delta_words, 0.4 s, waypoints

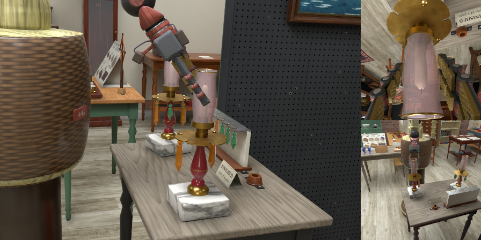R 65 209 1019, 60 80 0, -1 0 100, 57. Base. Camera 524, 1 26 96, 100 -6 0

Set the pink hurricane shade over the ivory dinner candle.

R right 0 tipaway 0 open 15 B500500500
